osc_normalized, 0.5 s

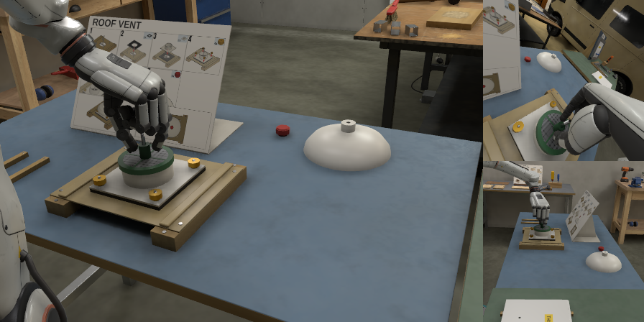R 572 224 119, 0 -2 -100, 41 -91 2, 12, tips 21 42 177, 22 91 178, 9 62 103, -14 58 89, -31 57 82. Base. Camera -95 -347 526, 78 42 -47, 46 -89 -4

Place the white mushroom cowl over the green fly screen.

[0.002, 0.002, 0.069, 0.000, 0.000, 0.000, 0.83, 0.000, 0.000, 0.000, 0.003, -0.007, -0.005, -0.005, -0.002, 0.006, 0.000, -0.001, 0.021, 0.001, -0.009, 0.009, 0.000, 0.000, 0.000]
